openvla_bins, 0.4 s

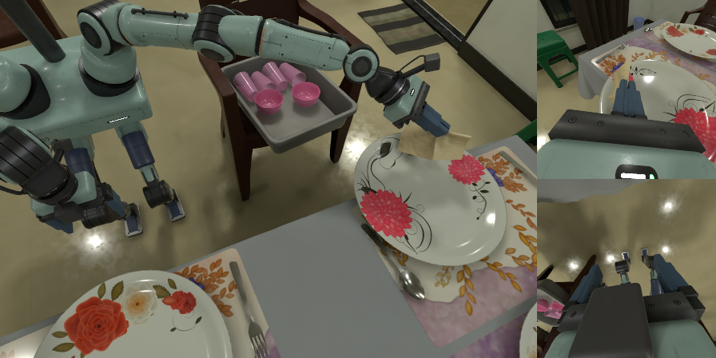R -362 78 613, -2 50 87, -92 32 -21, 94. L 362 -107 625, 82 55 19, -47 81 -35, 2. Camera 1333, 2 -50 -87

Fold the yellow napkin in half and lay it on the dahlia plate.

128 128 128 128 128 128 255 116 161 126 143 134 124 1
